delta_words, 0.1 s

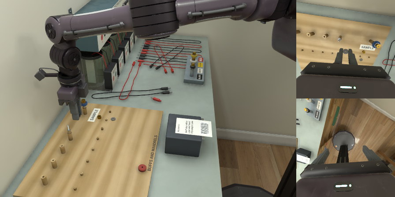R 483 313 972, 0 100 0, 93 0 36, 110. L -224 533 666, 1 100 0, 12 0 99, 17. Base. Camera 635, 1 58 82, 100 -1 0

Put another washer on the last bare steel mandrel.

R right 0 tipaway 0 L left 20 down 2 near 15 ccw 17 close 17 B500500500
